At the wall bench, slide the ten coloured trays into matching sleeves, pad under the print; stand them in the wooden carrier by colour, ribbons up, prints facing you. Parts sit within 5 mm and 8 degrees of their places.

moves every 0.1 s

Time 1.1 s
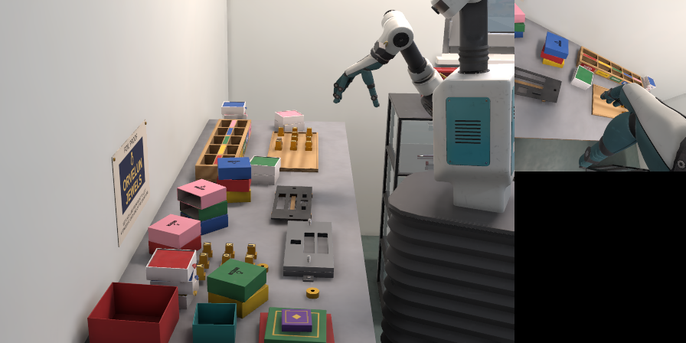C520 R571617726500600500411500545096t515488623i521606624m504606625r487607622l472604602e638622749

R500498498
hold
Ri501500500r500489501l500498501
Ri502500500m501500500r500458494l502476507
Ri502500500m502500500r502437467l506446496
Rm502500500r503449447l507439468
Rr502477457l505461455
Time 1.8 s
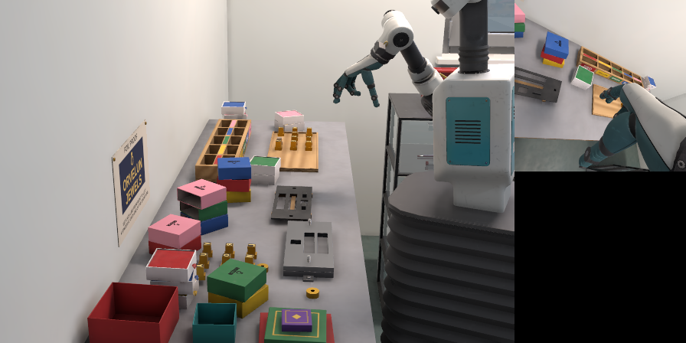C520 R571617726500600500411500545096t515488623i523605624m506606625r489543591l477550598e638622749

Rl501488464
Rr500500496l500500486
Rr500500498l500502495
R500495498r500500498l500501497
R500489498r500500498e505491500
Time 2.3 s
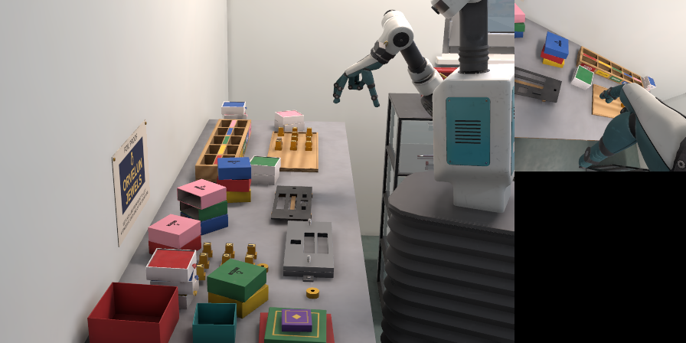C520 R571617726500600500411500545096t515488623i523606624m506606625r490540569l478539561e638622749

R500482498r500500498l501500498e506483498
R500475497501500501500r500500498l501500499e506477497
R501471497e501478497
R500472498r500500499e499479497
R499474499r500501499e502479498
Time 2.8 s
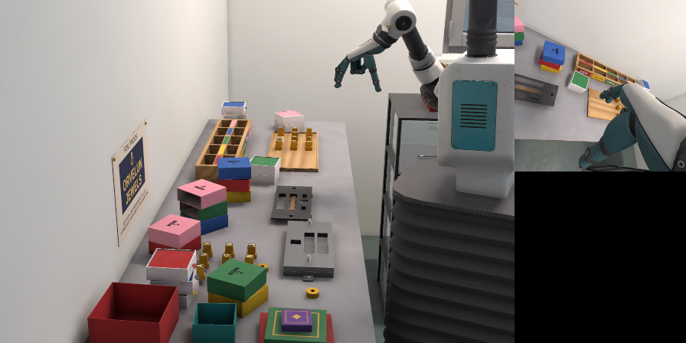C520 R571605726499600501411499545096t515488623i523606624m506606625r490540567l479539559e636613747

R499477499e505478497
R500477499e507477498
R500477498e507477498
R500476498e506477498
R499476498e506477498
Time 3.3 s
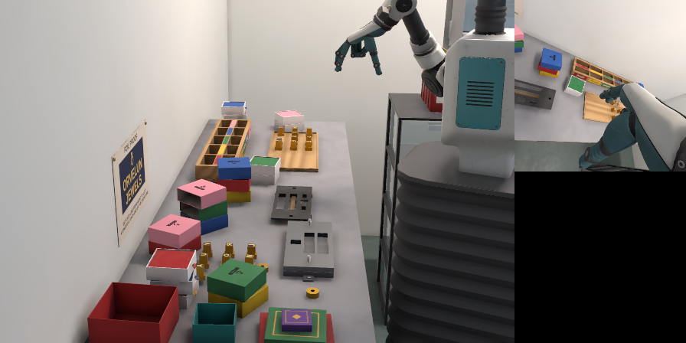C520 R571593726499600501411499545096t515488623i523606624m506606625r490540566l479539559e636602746

R499478498e506478498
R499483499e510479498
R500489499e511485499
R500495499500500500500e508492500
Re506498501
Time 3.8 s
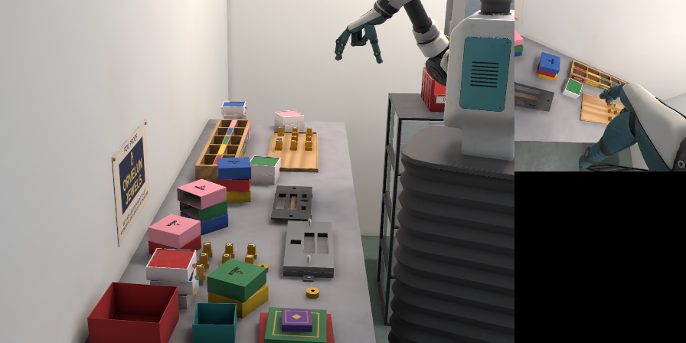C520 R571586726500600501411499545096t515488623i523606624m506606625r490540566l479539559e638594745

hold
R499497498500500500500
hold
R498498498499500500500
R492500502497501501500
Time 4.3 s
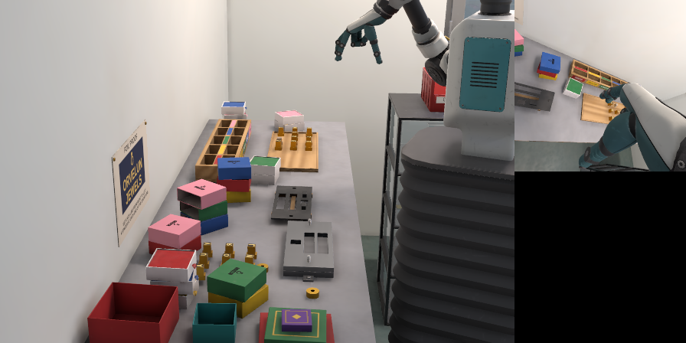C520 R571586726500600500411500545096t515488623i523606624m506606625r490540566l479539559e638594745

R483502506493503502500
R473504506485505504500
R466506502477507505500
R466503493471508506500
R471499484468507506500
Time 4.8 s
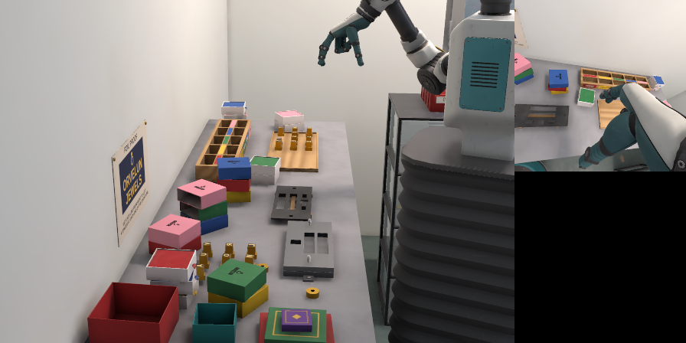C520 R557589727492595469415509552096t515488623i523606624m506606625r490540566l479539559e631601741

R477494480467507505500
R480491482466507502500
R480488484466506501500
R479487487466505501500
R477485490466506501500
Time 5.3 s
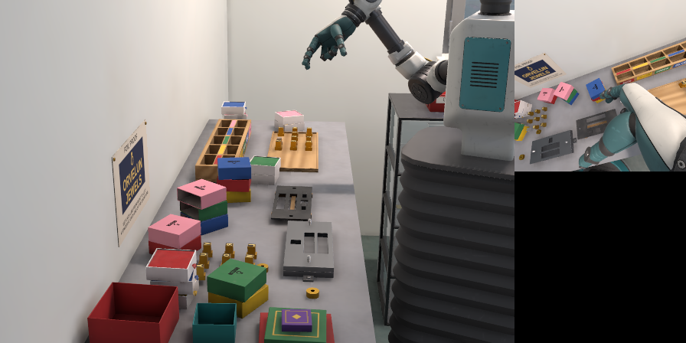C520 R545584717482560422420537547096t515488623i523606624m506606625r490540566l479539559e624606736

R476482493466506502500
R474478495466506503500
R474475497465506504500
R474473500466507504500
R475472503466507504500
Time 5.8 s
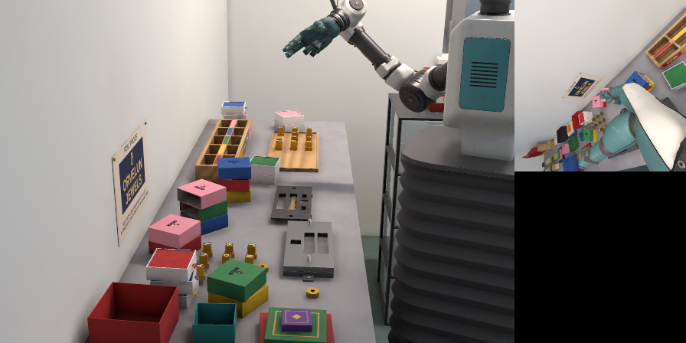C520 R531571715471503404421556526096t515488623i523606624m506606625r490540566l479539559e617611731

R477471507466506504500
R478470509466506504500
R480468512466506504500
R483467514466505504500
R486467516466504504500
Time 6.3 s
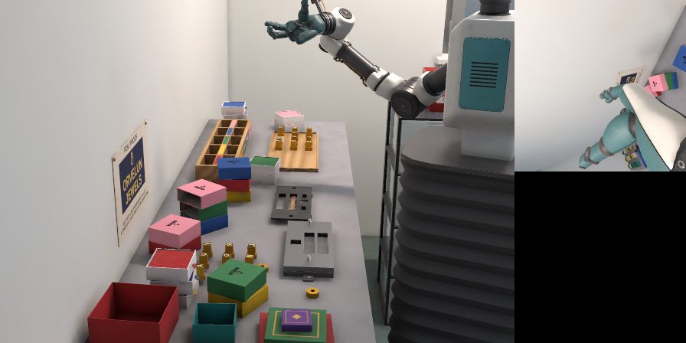C520 R520553722464446424419558498096t515488623i523606624m506606625r490540566l479539559e610614724

R488467518465503505500
R490469520465503505500
R492471522465502505500
R494475526465502504500
R496480529465501503500
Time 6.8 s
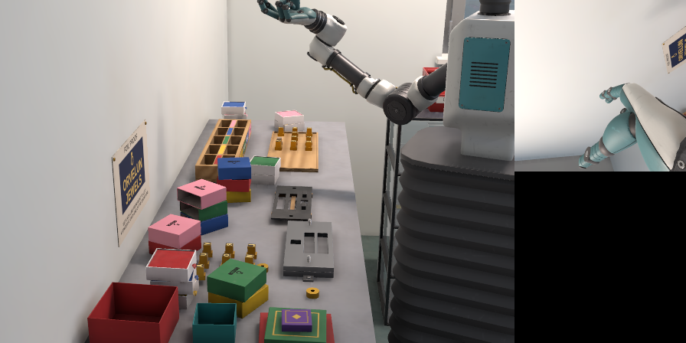C520 R514537736467410472414541469096t515488623i523606624m506606625r490540566l479539559e603617717

R496486532465500503500
R496490532465499504500
R496494531467499503500
R497497529469499502500
R498501525474499502500
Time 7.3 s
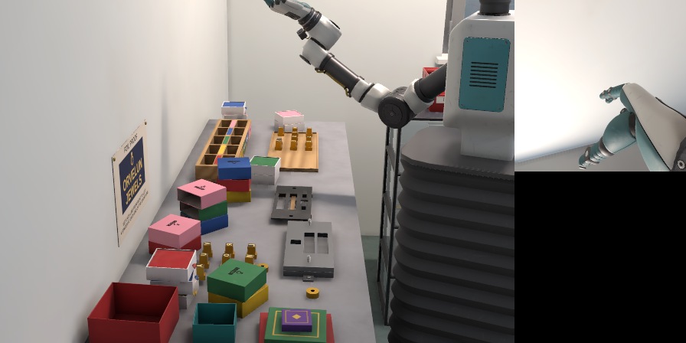C520 R512533755472408528413512452096t515488623i523606624m506606625r490540566l479539559e599618712

R498504521477499502500
R498505519479498501500
R498504518480498501500
R499501511487499501500
R500499503
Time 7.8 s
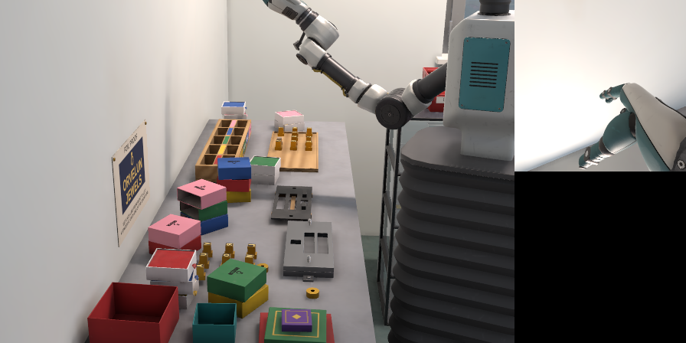C520 R511537767472423558415492448096t515488623i523606624m506606625r490540566l479539559e597618710

hold
R501498498
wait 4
R501496497
R502495496
hold
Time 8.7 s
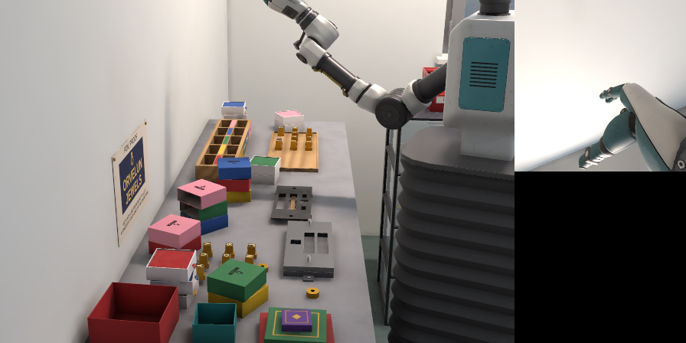C520 R511536767473423558415492449096t515488623i523606624m506606625r490540566l479539559e597618710

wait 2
R500499499499500500500
R500500503495500500500
R500504511489499501500
R501509519481499502500
R500516526473498502500
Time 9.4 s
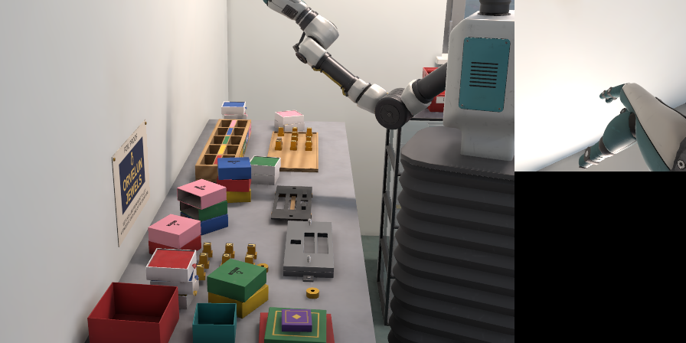C520 R511539772473433569415483450096t515488623i523606624m506606625r490540566l479539559e596618709

R498523528467497501500
R496530527464497501500
R496534523464497501500
R495534516466496501500
R494532509470496501500
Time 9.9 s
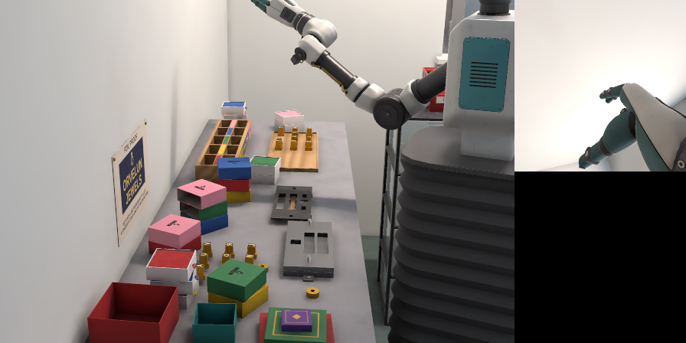C520 R509557787469483593419454464096t515488623i523606624m506606625r490540566l479539559e595618708

R496525505476498501500
R498516502485499500500
R499506500493499500500
R500500498498500500500
hold
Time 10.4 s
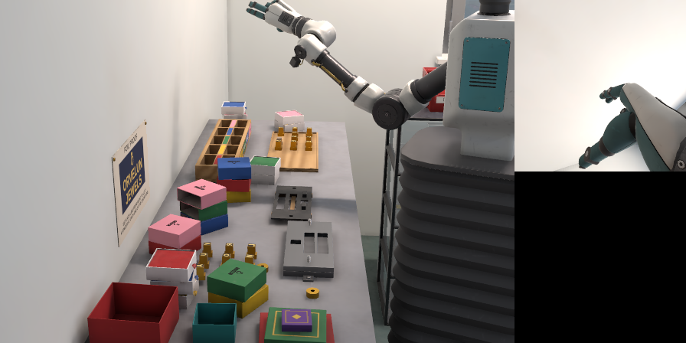C520 R507566789466506594420446475096t515488623i523606624m506606625r490540566l479539559e594618707

hold
hold
R500507499493499500500
R499516500485498499500
R499520500481498499500
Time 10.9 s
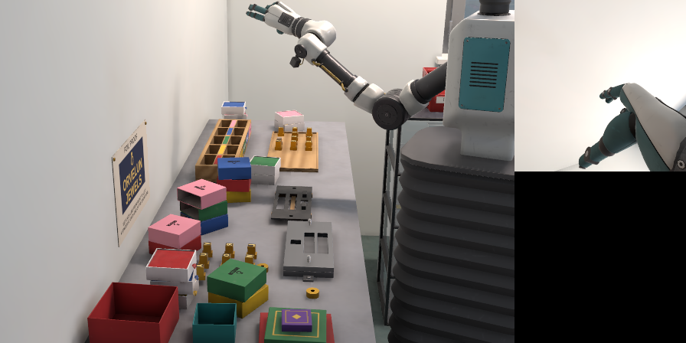C520 R507570789465516593420444479096t515488623i523606624m506606625r490540566l479539559e594618707

R499521500480499499500
R499525497477499499500
R499529493472498499500
R499531488469497499500
R500532484468497498500
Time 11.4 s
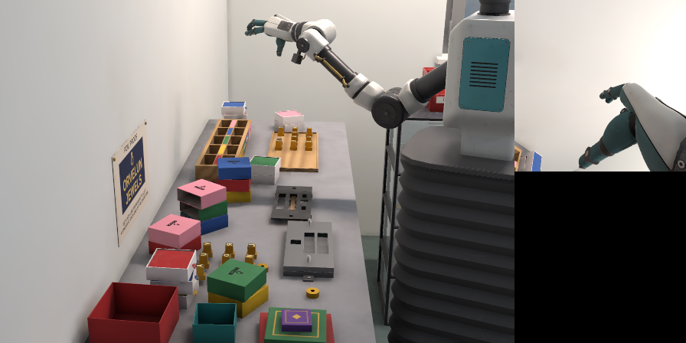C520 R506587786463555575419441503096t515488623i523606624m506606625r490540566l479539559e594617708

R501531479467498496500
R502528474466497495500
R503524469466497495500
R505521466467497494500
R508516461467496493500
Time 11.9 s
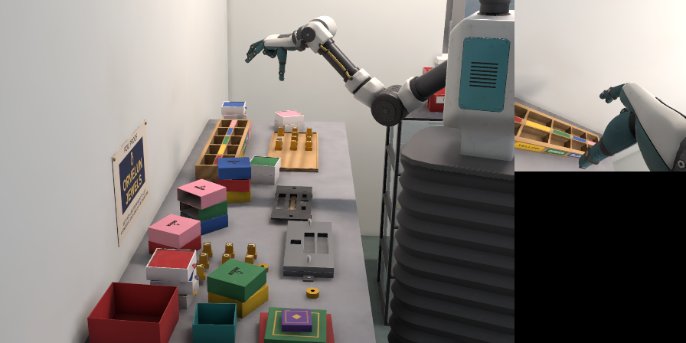C520 R507603771466590529414458530096t515488623i523606624m506606625r490540566l479539559e593615709

R511510457467495492500
R515502454468494490500
R519494452470493489500
R520486455475493491500
R520480460479493493500
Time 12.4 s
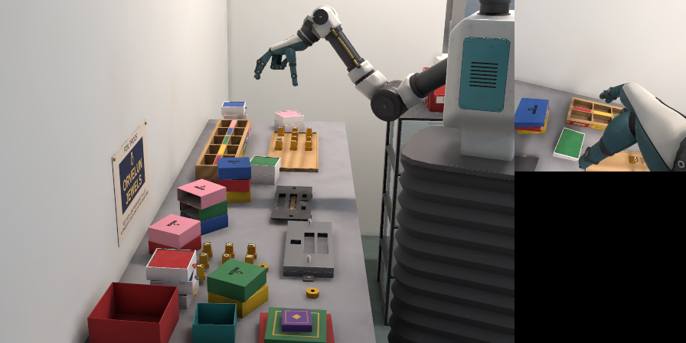C520 R515604747481595475407491535096t515488623i523606624m506606625r490540566l479539559e594613713

R516479469485494496500
R511481479491495498500
R505488489
R502494496
hold
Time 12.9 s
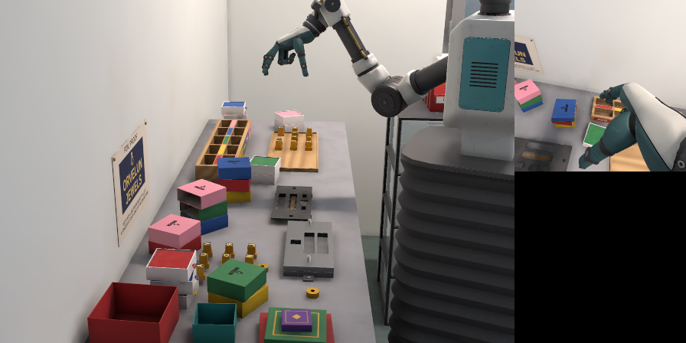C520 R520598737487591460404500529096t515488623i523606624m506606625r490540566l479539559e595611716

hold
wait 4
R497501500499500500500
R494507502
R490520503
R488535504
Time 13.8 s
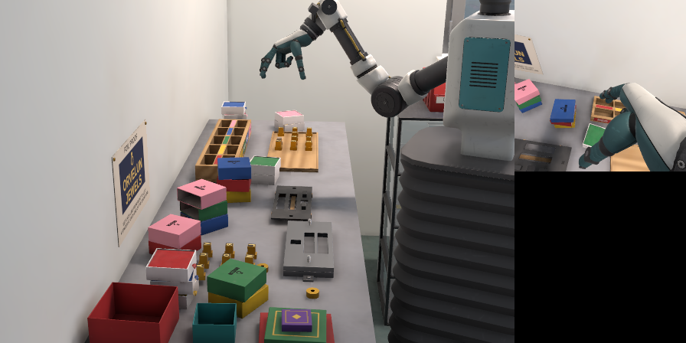C520 R518602738487590459404500529096t515488623i523606624m506606625r490540566l479539559e595612715

R487546505
R487552506
R486555506
R486554505
R488550504
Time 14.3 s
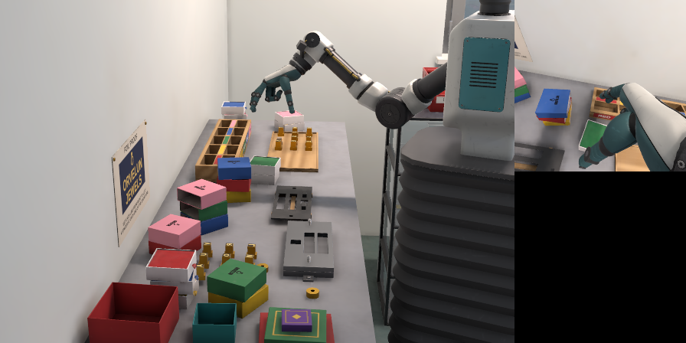C520 R511629742488590459404500529096t515488623i523606624m506606625r490540566l479539559e597618710

R490544504
R493534503
R495522501
R497510500
R499502499
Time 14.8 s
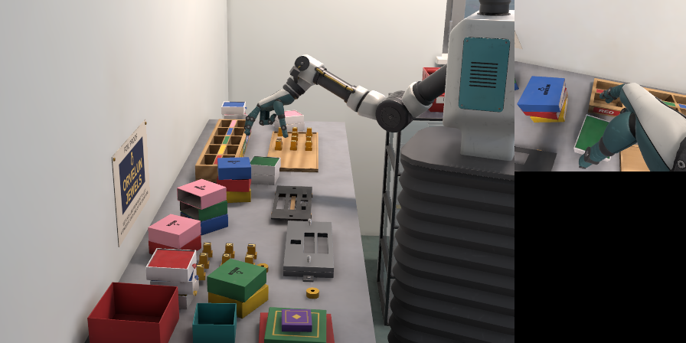C520 R507645744488590459404500529096t515488623i523606624m506606625r490540566l479539559e597620708

hold
hold
B500498504
B499492516
B498483532
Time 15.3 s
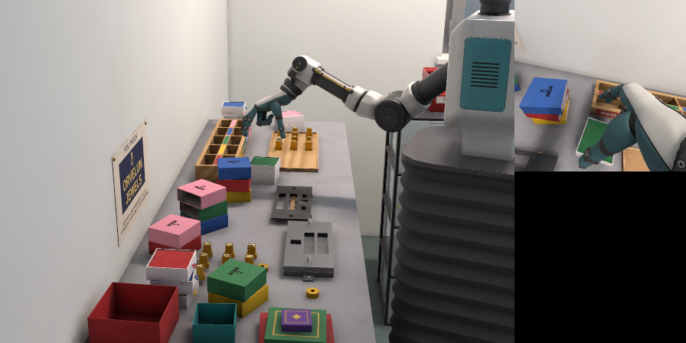C520 R504645741489591459404500526096t515488623i523606624m506606625r490540566l479539559e596620708

B497475548
B497468560
B497465567
B497463569
B497466566
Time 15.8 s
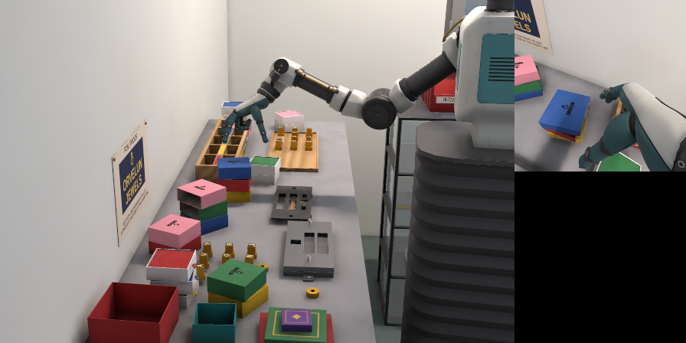C520 R490645727498590457400500504096t515488623i523606624m506606625r490540566l479539559e587619714

B497470558
B498476546
B499484531
B499493515
hold
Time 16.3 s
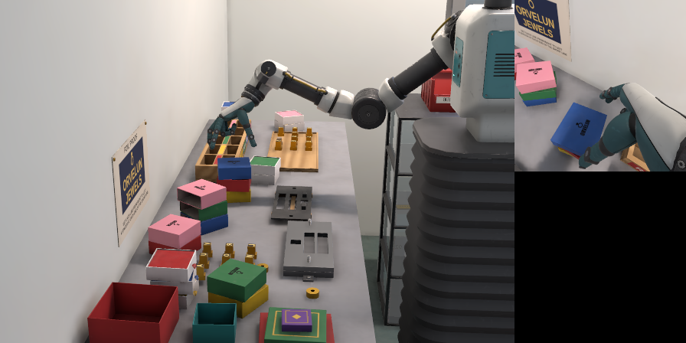C520 R483646717504590457400500491096t515488623i523606624m506606625r490540566l479539559e579620716

hold
hold
hold
hold
hold
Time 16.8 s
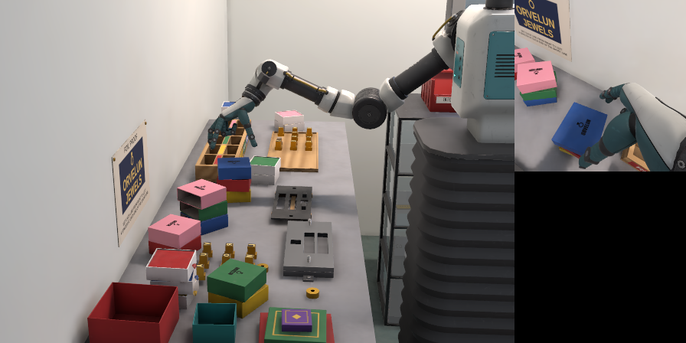C520 R483645717504590457400500491096t515488623i523606624m506606625r490540566l479539559e580620717

hold
hold
R501506499
R501515501
R502521501
